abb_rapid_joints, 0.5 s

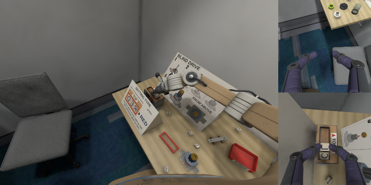R joints 41 31 -45 80 -48 -47 165, 549 -249 126, 55 10 -83, 25 -97 5, 16, tips 0 -16 145, 0 17 146. L joints 32 43 1 65 26 -90 132, 389 744 246, -1 61 -79, 100 1 -1, 37, tips 0 27 146, 0 -27 146. Torso joints 629. Base. Head -15 49. Camera 92 -19 695, 63 -17 -76, -26 -97 0
T_ROB_R: MoveAbsJ [41.5,30.8,-44.9,80.0,-47.8,-46.8,164.6], vmax, fine, tool0;
T_ROB_R: g_MoveTo 16.4;
T_ROB_R: Set_thumb [0.0,-16.1,145.2];
T_ROB_R: Set_index [0.0,16.9,146.0];
T_ROB_L: MoveAbsJ [32.1,43.4,1.1,65.3,25.5,-90.4,132.3], vmax, fine, tool0;
T_ROB_L: g_MoveTo 36.9;
T_ROB_L: Set_thumb [0.0,26.9,145.6];
T_ROB_L: Set_index [0.0,-26.6,146.2];
Set_torso [628.8];
Set_base [0.0,0.0,0.0];
Set_head [-15.0,49.1];

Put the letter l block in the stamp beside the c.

T_ROB_R: MoveAbsJ [38.0,28.3,-43.4,80.1,-41.5,-52.4,156.7], vmax, fine, tool0;
T_ROB_R: g_MoveTo 1.5;
T_ROB_R: Set_thumb [0.0,-4.5,140.3];
T_ROB_R: Set_index [0.0,-1.7,138.2];
T_ROB_L: g_MoveTo 36.6;
T_ROB_L: Set_thumb [0.0,26.3,145.6];
T_ROB_L: Set_index [0.0,-26.5,146.2];
Set_base [0.1,0.1,0.0];
